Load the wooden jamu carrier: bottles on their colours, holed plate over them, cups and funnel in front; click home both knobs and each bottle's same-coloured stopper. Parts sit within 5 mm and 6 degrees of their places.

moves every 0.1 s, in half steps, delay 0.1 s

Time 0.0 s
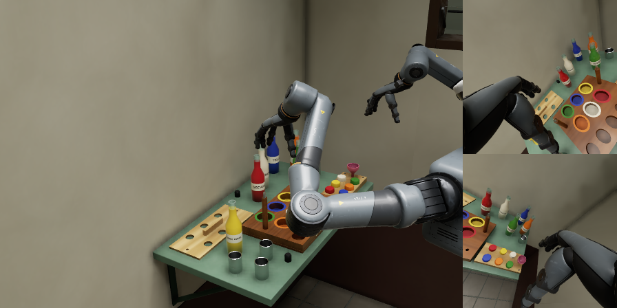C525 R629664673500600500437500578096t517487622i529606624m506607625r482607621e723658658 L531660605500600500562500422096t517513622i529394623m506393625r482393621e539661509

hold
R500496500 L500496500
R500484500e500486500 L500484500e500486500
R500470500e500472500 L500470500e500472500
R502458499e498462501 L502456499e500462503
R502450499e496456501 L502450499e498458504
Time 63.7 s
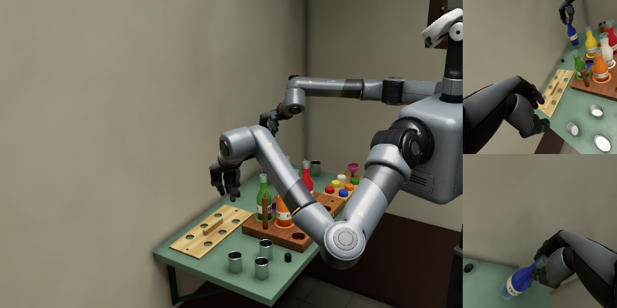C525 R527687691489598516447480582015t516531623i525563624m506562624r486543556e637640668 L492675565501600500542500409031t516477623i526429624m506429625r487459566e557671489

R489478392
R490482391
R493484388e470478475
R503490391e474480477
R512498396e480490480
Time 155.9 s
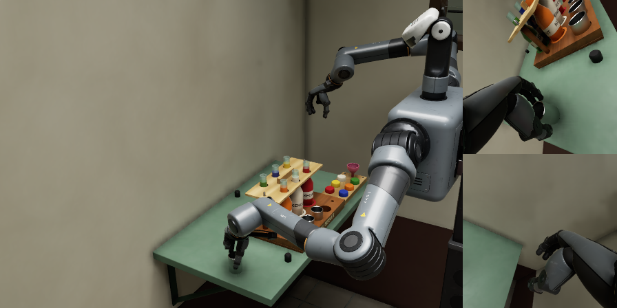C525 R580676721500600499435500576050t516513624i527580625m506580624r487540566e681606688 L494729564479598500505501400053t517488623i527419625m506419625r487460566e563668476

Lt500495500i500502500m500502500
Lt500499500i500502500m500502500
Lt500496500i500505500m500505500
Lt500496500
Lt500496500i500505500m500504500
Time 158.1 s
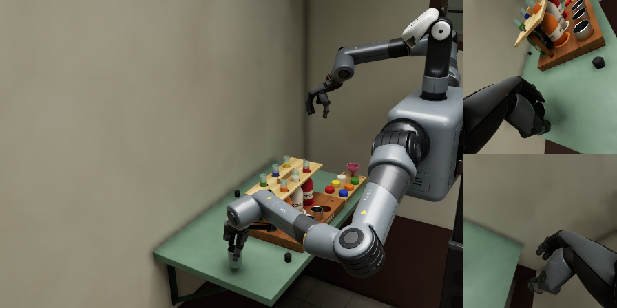C525 R580676721500600499435500576050t516513624i527580625m506580624r487540566e681606688 L494723564480598500504500400035t516480624i526428625m506428625r487458557e562665475

L507428510
L510410513
L512398519
L515394526
L518396532t501487497m500506498r500499499
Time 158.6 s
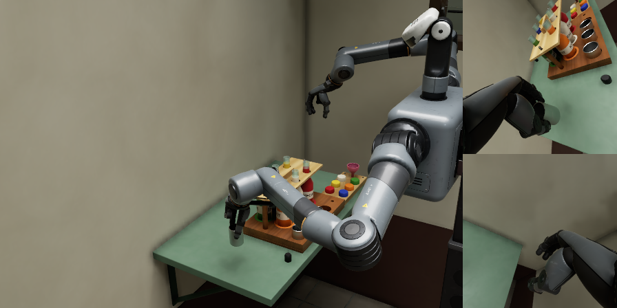C525 R580676721500600499435500576050t516513624i527580625m506580624r487540566e681606688 L496703567479598500505500400035t517480624i526428625m506428625r487458557e560658474

L520404537t501486497i500506499m500507498
L521412545t501485497
L525424553
L528438560
L531456567
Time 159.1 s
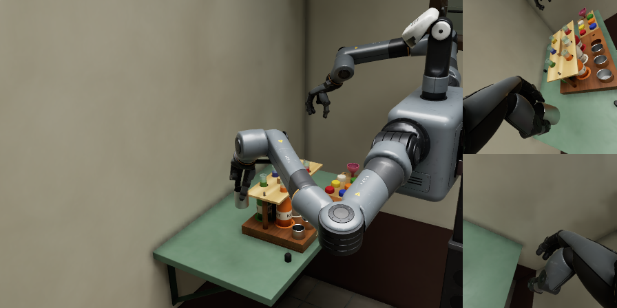C525 R580676721500600499435500576050t516513624i527580625m506580624r487540566e681606688 L503677580480598499504500400035t516480624i526428625m506428625r486457556e549648479

L533468573501502502500
L535484581503504501500
L537498586
L542508593502504499500
L548514597
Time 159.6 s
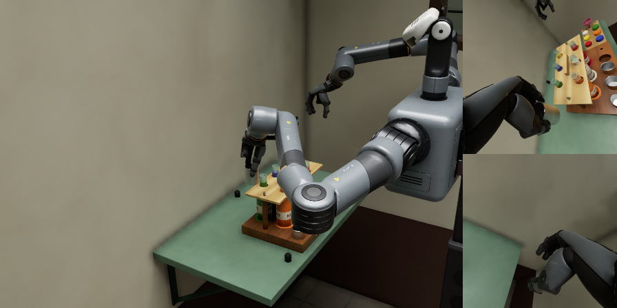C525 R580676721500600499435500576050t516513624i527580625m506580624r487540566e681606688 L511671598479598500503500400035t516480624i526428625m506428625r486457556e538645489

L554514596503504501500
L560512594503506501500
L567510586
L574508581502504499500
L578506575502506499500
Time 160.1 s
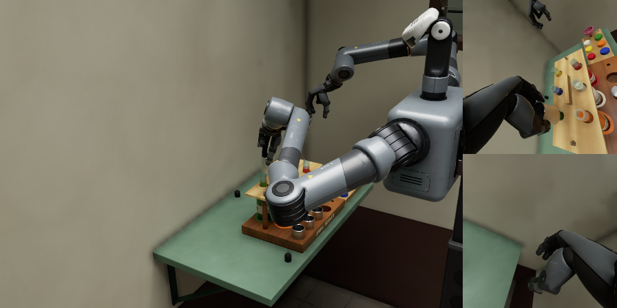C525 R580676721500600499435500576050t516513624i527580625m506580624r487540566e681606688 L526675623479598501499500400035t516480624i526428625m506428625r486457556e527654513

L585504570
L590502564501504502500
L595500555501504502500
L598500547502504499500
L601502542502504499500
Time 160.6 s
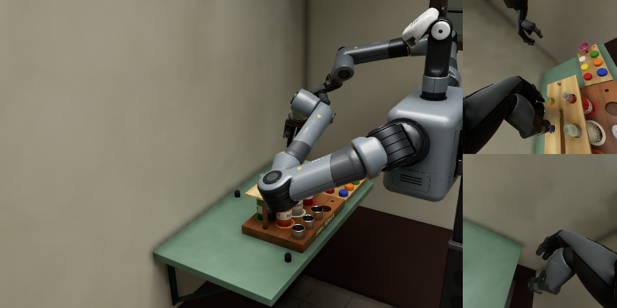C525 R580676721500600499435500576050t516513624i527580625m506580624r487540566e681606688 L549676642478598501495500400035t516480624i526428625m506428625r486457556e525659538

L596508535502504499500
L588516528
L575526518500502500500
L562536508500502500500
L549548497
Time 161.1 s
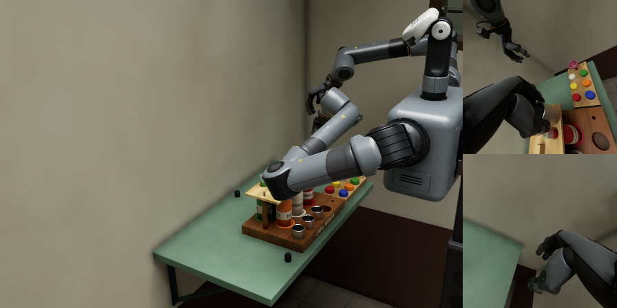C525 R580676721500600499435500576050t516513624i527580625m506580624r487540566e681606688 L574679650478598502492501400035t516480624i526428625m506428625r486457556e530662556

L533558486
L516568476
L500576465
L486582456
L475586452
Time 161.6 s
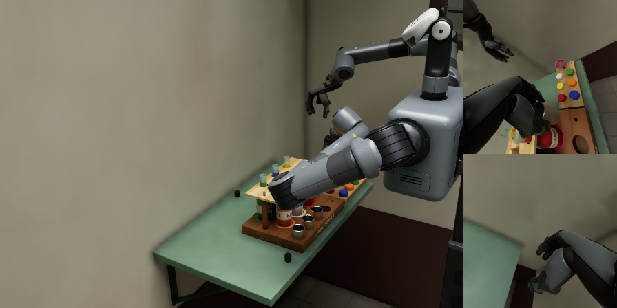C525 R580676721500600499435500576050t516513624i527580625m506580624r487540566e681606688 L581696646479598503492501400035t516480624i526428625m506428625r486457556e533670552

L471580453e497514423
L473568457
L478550470
L488534483
L495520493
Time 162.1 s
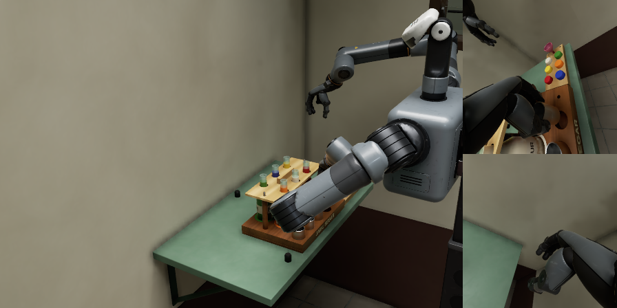C525 R580676721500600499435500576050t516513624i527580625m506580624r487540566e682607688 L574715635479598503492501400035t516480624i526428625m506428625r486457556e533674533

hold
L498502501
hold
L500500500
hold
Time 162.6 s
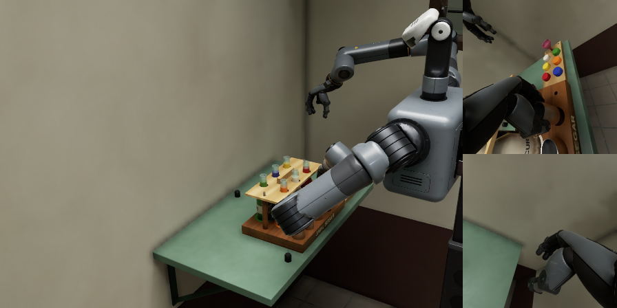C525 R580676721500600499435500576050t516513624i527580625m506580624r487540566e682607688 L574718634479598503492501400035t516480624i526428625m506428625r486457556e533675532

hold
L504506498
L504514498
L504518498t502486498
L502518499
L500518500
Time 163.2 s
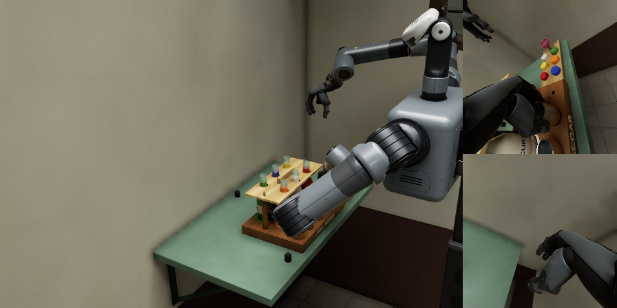C525 R580676721500600499435500576050t516513624i527580625m506580624r487540566e682607688 L574721634479598503492501400035t517480624i526428625m506428625r486457556e534676531

L500516500
hold
L500502500
L500500500
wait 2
L500506500
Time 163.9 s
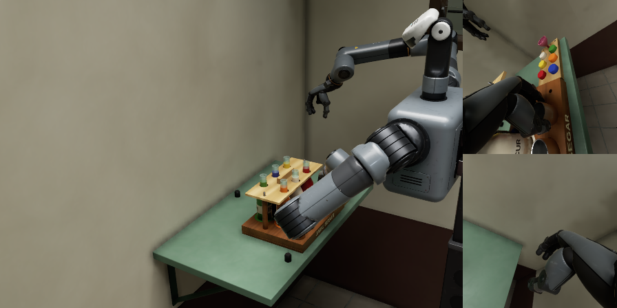C525 R580676721500600499435500576050t516513624i527580625m506580624r487540566e682607688 L574724634479598503492501400035t517480624i526428625m506428625r486457556e535677531

L500514500
L500516500
L500514500
L501508497
hold
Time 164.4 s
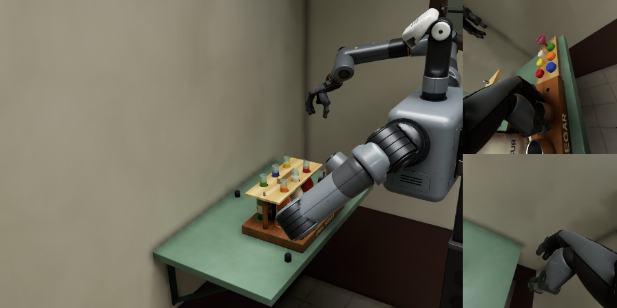C525 R580676721500600499435500576050t516513624i527580625m506580624r487540566e682607688 L574727634479598503492501400035t517480624i526428625m506428625r486457556e536678530

L499502498
hold
R500498500 Lt501490498i500505499m500506498
R496490502 L500504500t500496500i500502500m500502500
R493480503 Lt500501500i500499500m500499500
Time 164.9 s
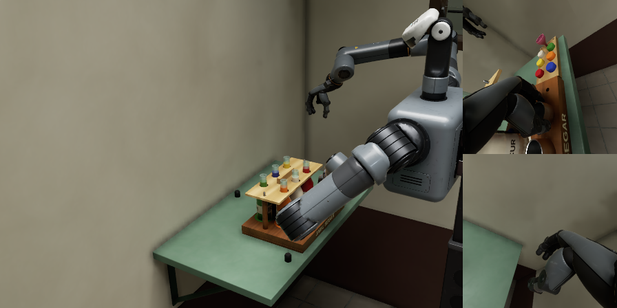C525 R580676721500600499435500576050t516513624i527580625m506580624r487540566e682607688 L574727634479598503492501400035t517480624i526428625m506428625r486457556e536678530

R486462508 Lt500501500i500499500m500499500
R480444515 L499502498t500502500i500498500m500498500
R473426518 Lt500502500i500497500m500498500
R469414520e470478502 L500496500t500505500i501494500m500494500r500501502
R467412520 L500488500t500509500i501490500m500490500r500501505
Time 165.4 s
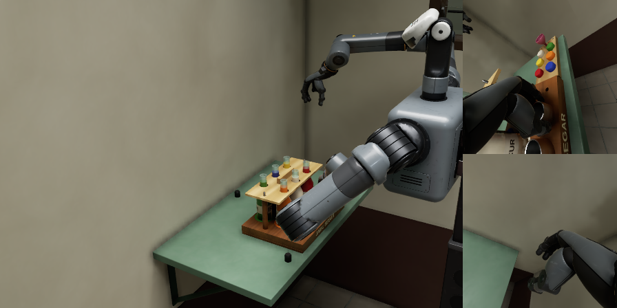C525 R574659725500600499435501576050t516513624i527580625m506580624r487540566e677604689 L574727634479598503492501400043t517483624i526424625m506424625r486457556e536678530

R469418520 L501478502t500509500i501491500m500491500r500501505
R477432517 L507468506r500501505
R482446514 L518458516r500501505e492492532
R489464509 L536458534r500501505e499498559
R493478505 L556462550499502498500
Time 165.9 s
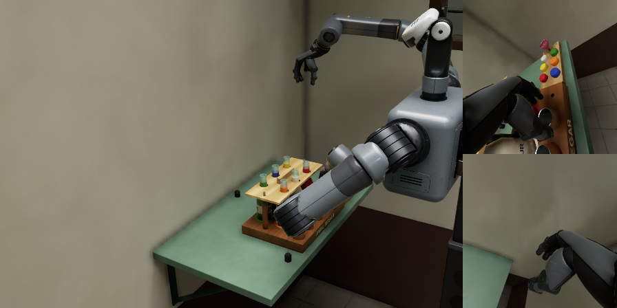C525 R568643729500600499435500576050t516513624i527580625m506580624r487540566e671600689 L577719636479598503492501400060t517492624i527415625m506415625r487459564e535677534

R497490503 L566466563498504494500
L569472570499506492500t500499500
L567478576499506492500
L562482580498506490500
L557488587500506489500
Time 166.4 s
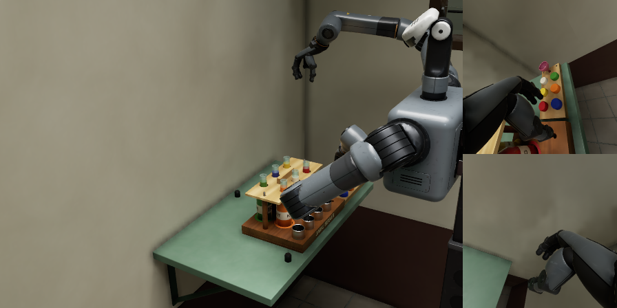C525 R567641729500600499435500576050t516513624i527580625m506580624r487540566e670600689 L594712654484599502488500401060t517492624i527415625m506415625r487460566e541679557

L552494591500506489500e540486579
L545498594500506489500e541480576
L538504595500508489500
L533510597500508489500
L527512595500506489500e538454569
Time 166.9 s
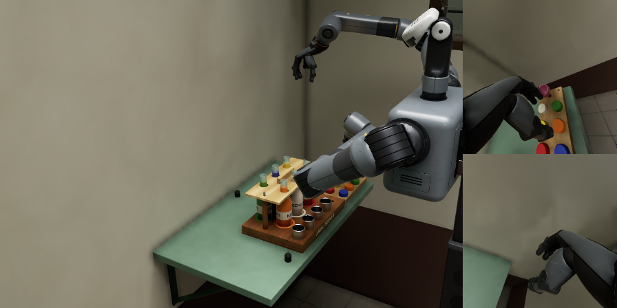C525 R567641729500600499435500576050t516513624i527580625m506580624r487540566e670600689 L608712679494600500481499402060t517491624i527415625m506415625r487460566e553675579

L521514585501504491500e523436564
L513512571502502495500e521436554
L507514547503502497500e519460535
L503514527e514478518
L500510511e503486507
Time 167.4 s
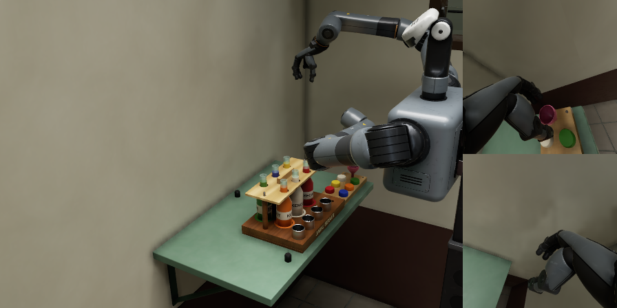C525 R567642730500600499435500576050t516513624i527580625m506580624r487540566e670600689 L613715697499600499478499402060t517491624i527415625m506415625r487460566e562662595

L497504503e497488503
Le495490504
L498502501e494488502
Le496492502
hold
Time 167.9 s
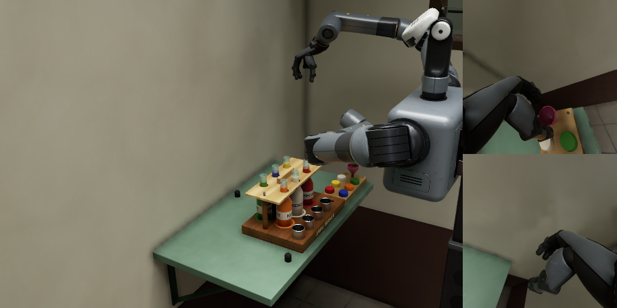C525 R567642729500600499435500576050t516513624i527580625m506580624r487540566e670600689 L613717698499600500478500402060t517491624i527415625m506415625r487460566e562658596

hold
L499506498t500501500m500501500e498496501
L499516498t500496500i500502500m500503499r500500499e499494503
L498526501t500499500m500501500r500500501e502492504
L500532500t500498500m500502500r500500501e502490506
L500528500t501493500i500504500m500503500r500500499e502488506
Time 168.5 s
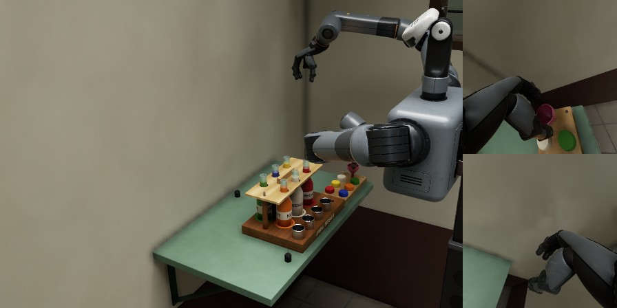C525 R567641729500600499435500576050t516513624i527580625m506580624r487540566e670600689 L612720698499600500478500402056t517490624i527416625m506417625r487460566e562657597

L499520498499500498500t500500499i500500499m500499500r500501500e502490504
Li500499500r500501500
Lt500504500m500498500r500500501
L500500500t500502500
R500500500
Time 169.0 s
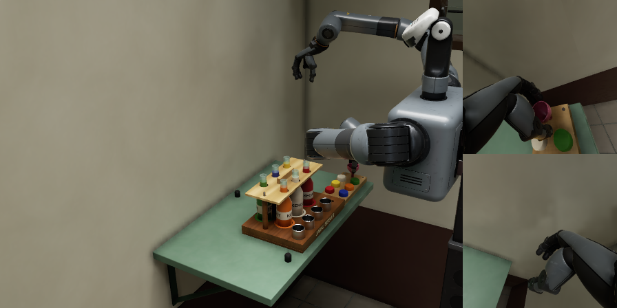C525 R567641729500600499435500576050t516513624i527580625m506580624r487540566e670600689 L612724698500600500478500402057t517490624i527416625m506417625r487460567e562655598

Lt500497500i500503500m500503500
Lt500491500i499508500m500509500
Lt500489500i499512500m500511500
Lt500496500i500501500m500502500r500500499
Lt500502500i500501500m500501500r500500499
Lt500501500i500501500m500502499
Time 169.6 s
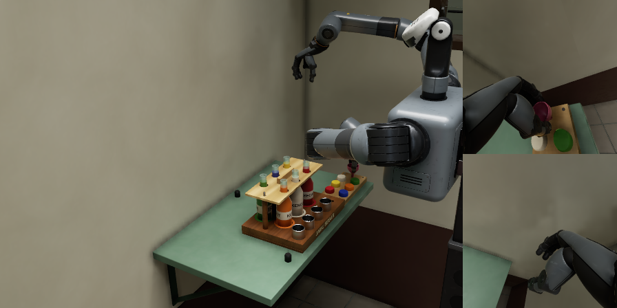C525 R567642729500600499435500576050t516513624i527580625m506580624r487540566e670600689 L613724698500600500478500402041t517482624i526425625m506424625r487460567e562655598

Lt500496500i500506500m500505499
Lt501491499i499507499m500506499r500500497
Lt501489499i500506499m500506499
L500492500r500500497
L500484500t500489498i500505499m500506498r500500497e493480505
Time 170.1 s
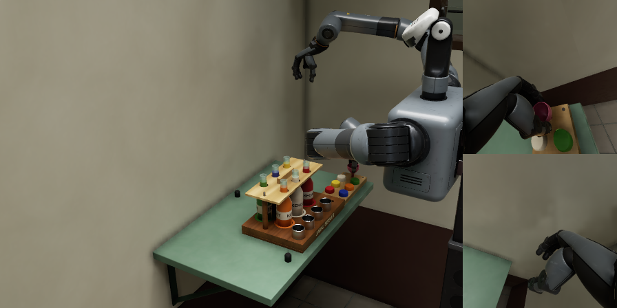C525 R567642729500600499435500576050t516513624i527580625m506580624r487540566e670600689 L613724698500600500478500402039t517483624i526428625m506426625r487460564e562655598

L500474500e491464508
L500470500r500500497e491454510
L500474500r500500497e492458506
L502482499e495472504
L499490498
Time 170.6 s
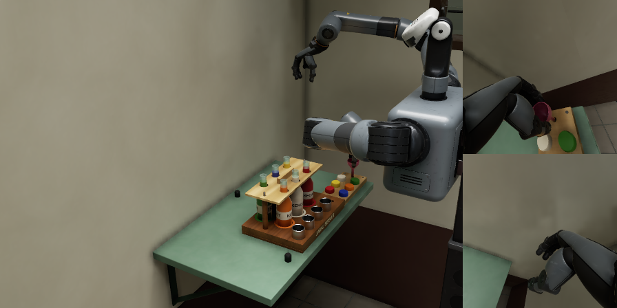C525 R567641729500600499435500576050t516513624i527580625m506580624r487540566e670600689 L613718698500600500478500402039t516482623i526428625m506426624r487460560e560647600

Lt501489499m500506499r500499498
hold
hold
L498494494r500498499
L494486485
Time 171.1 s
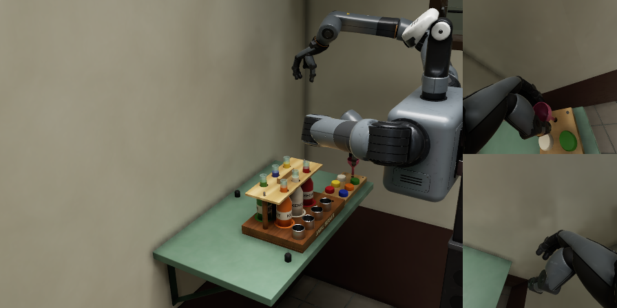C525 R567641729500600499435500576050t516513624i527580625m506580624r487540566e670600689 L612717698500600500478500402039t516482624i526428625m506426625r487459557e559645600

L482478468500506500500
L471474452500512500500
L460472432500518500500e429470456
L455472419498524501500e425458447
L450474413498528501500e425458436
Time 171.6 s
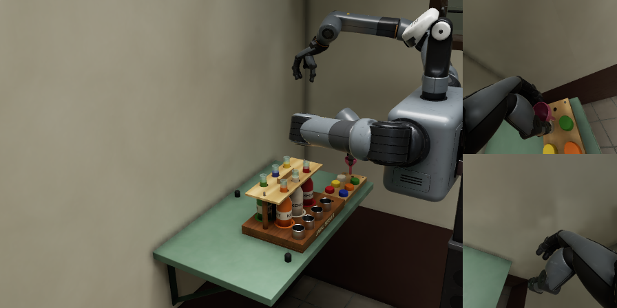C525 R567642729500600499435500576050t516513624i527580625m506580624r487540566e670600689 L607712688500600500470500404039t516482624i526428625m506426625r486457556e548641593

L451478410498530501500e432458431
L451480410496530500500e441450434
L452484412496530500500e451448432
L450496415496528502500
L454512417496526502500
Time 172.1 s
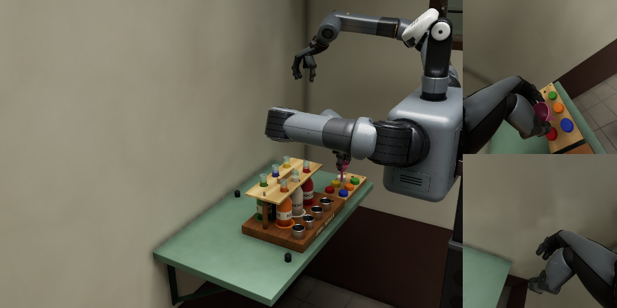C525 R567641729500600499435500576050t516513624i527580625m506580624r487540566e670600689 L593706665499600499447499415039t516482624i526428625m506426625r486457556e531629575

L460520428497522499500
L469524442497516499500
L479526461498510501500
L491524478498506501500
L496516491
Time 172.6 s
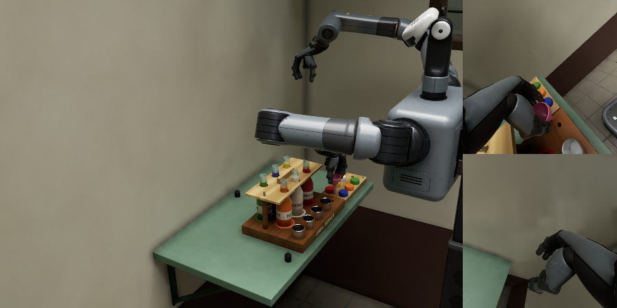C525 R567641729500600499435500576050t516513624i527580625m506580624r487540566e670600689 L584710648498600498433498426039t516482624i526428625m506426625r486457556e524626562

L499508498
hold
L500502500
Lt502489498
hold
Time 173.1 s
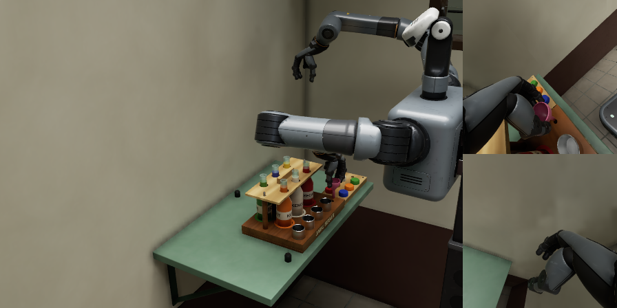C525 R567642729500600499435500576050t516513624i527580625m506580624r487540566e670600689 L583713647498600498432497427039t516482624i526428625m506426625r486457556e524627561

hold
L498504501501500502500
L497510499502500504500
L497514499
L499516498501500502500e502504506
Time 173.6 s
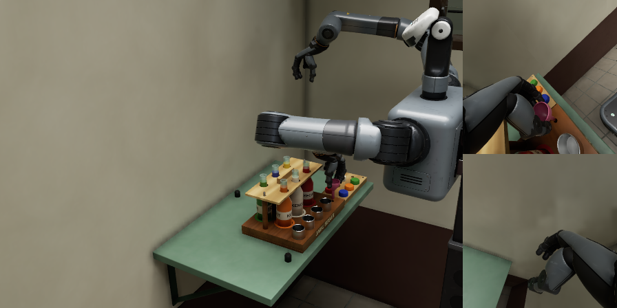C525 R567642729500600499435500576050t516513624i527580625m506580624r487540566e670600689 L583714647497600498432496427039t517482623i526428625m506426625r486457556e524628561

L499516498
L500512500
hold
L500502500
hold
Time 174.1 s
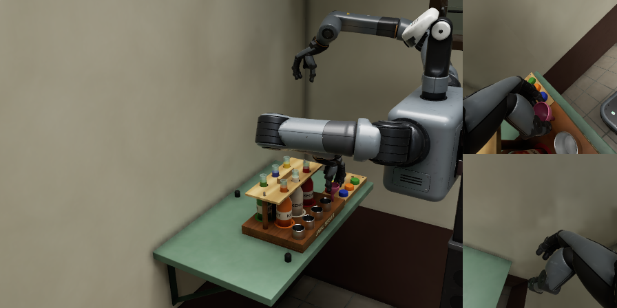C525 R567641729500600499435500576050t516513624i527580625m506580624r487540566e670600689 L583717647496600498432496427039t517482623i526428625m506426625r486457556e524629562

hold
L500510500
L500520500
L500524500
L499520498
hold
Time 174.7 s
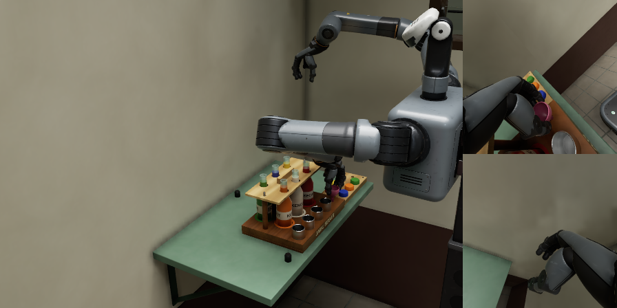C525 R567641729500600499435500576050t516513624i527580625m506580624r487540566e670600689 L583721647496600498432496427039t517482623i526428625m506426625r486457556e524632563

L500504500
L500502500
Lt500489498
Lt500492499i500504500m500505499
Lt500497500i500501500m500502500
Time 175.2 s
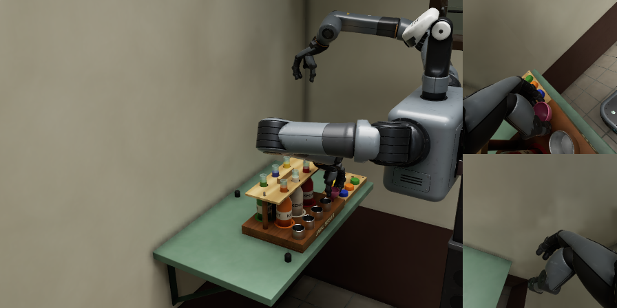C525 R567641729500600499435500576050t516513624i527580625m506580624r487540566e670600689 L583722647496600499432496427039t517482623i526428625m506427625r486457556e525633563

L500502500t500501500i500499500m500499500
Lt500501500i500499500
Lt500502500i500498500m500498500
L500500500t501502500i500497500m500497500
L500496500t501505500i501493500m500493500r500501502
L500488500t500504500i501493500r500501505
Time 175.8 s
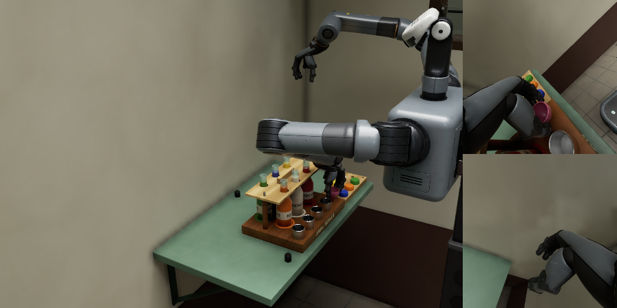C525 R567642729500600499435500576050t516513624i527580625m506580624r487540566e670600689 L583722647496600498432496427044t517485623i526425625m506424625r486457556e525633563

L499478498r500501505
L495468489r500501505
L487464475502498499500i500499500r500501505
L471472452r500501504
L455484430503496497500r500501503
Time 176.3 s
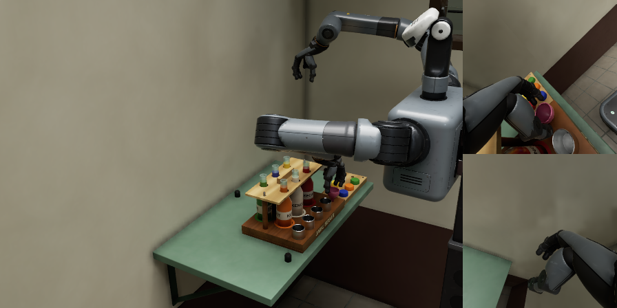C525 R567642730500600499435500576050t516513624i527580625m506580624r487540566e670600689 L581716644496600499433497426054t517489624i527419625m506418625r487459563e523629559

L445496417505492496500t500499500e484478400
L442504410505492496500r500500501e492478395
L439506409505492496500
L441508408504490494500
L442506410504490494500
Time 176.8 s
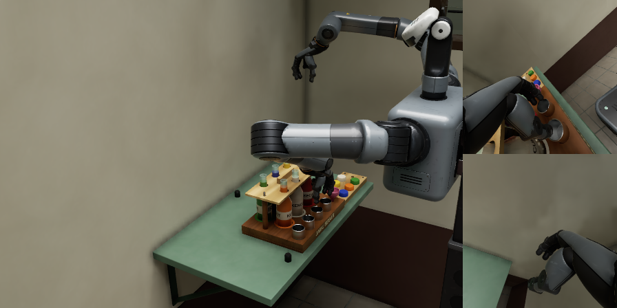C525 R567642729500600499435500576050t516513624i527580625m506580624r487540566e670600689 L567715623499600504437502422054t517489624i527418625m506418625r487460566e520623532

L439508409505490496500
L437506409505490496500
L439504409504490494500
L440504410504492494500
L439504409504492494500
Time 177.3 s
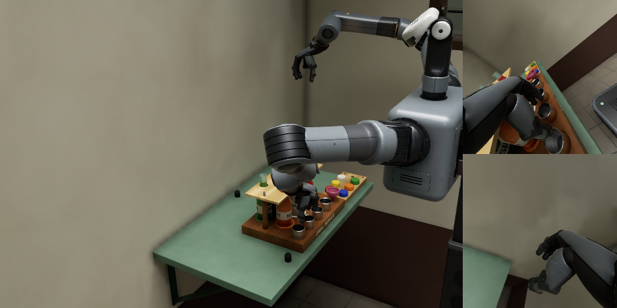C525 R567641729500600499435500576050t516513624i527580625m506580624r487540566e670600689 L551716599504599509446510417054t517488624i527418625m506418625r487460566e528616505

L440508410504492494500
L444514415505492496500
L455530430503494497500
L468542451501496497500
L483544475501498497500
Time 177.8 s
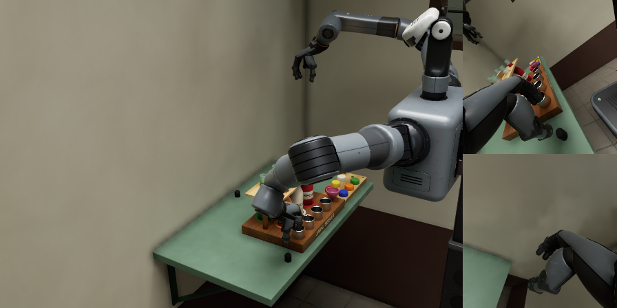C525 R567641729500600499435500576050t516513624i527580625m506580624r487540566e670600689 L536720576507599515453516413054t517488624i527418625m506418625r487460566e540617488

L493536490
L499522498
hold
L500502500
hold
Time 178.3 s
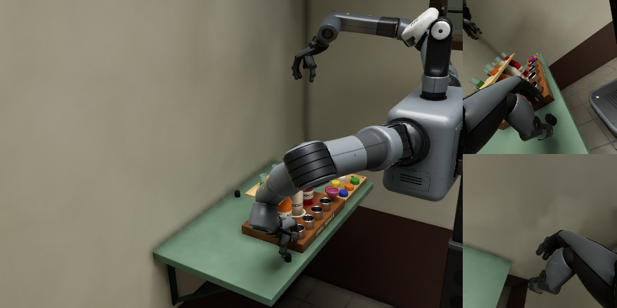C525 R567642729500600499435500576050t516513624i527580625m506580624r487540566e670600689 L534728573508598515454517413054t517488624i527418625m506418625r487460566e537620490

hold
hold
L500508500t500494500i499505500m500506500
L501518502t500490500i499510500m500510500
L501532502t500496500i500502500m500502499
